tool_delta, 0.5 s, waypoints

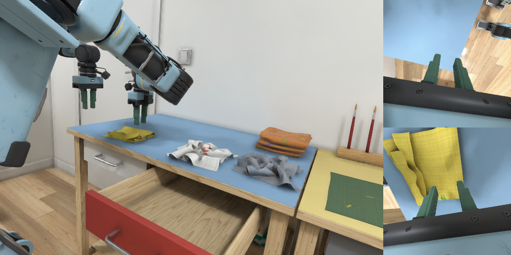R -195 215 936, 0 100 0, 41 0 91, 37. L -414 174 956, 1 100 1, -50 1 -87, 26. Base. Camera 1058, 2 23 97, 100 -9 0

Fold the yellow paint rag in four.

R523510506499500500500 L500500500 B500500500
